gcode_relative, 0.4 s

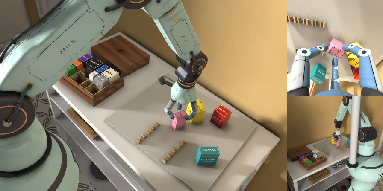R 501 -127 87, 0 0 -100, 96 -27 1, 45, tips 0 -31 146, 26 15 147, -26 15 147. Base. Camera -69 -485 824, 51 49 -71, 73 -68 5

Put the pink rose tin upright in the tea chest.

G91 G1 X0.2 Y-0.1 Z-5.2 A0.0 B0.0 C0.0 S30.5
M100 (thumb) 0.0 5.3 0.0
M100 (index) -4.9 -2.7 0.1
M100 (middle) 4.9 -3.0 0.0
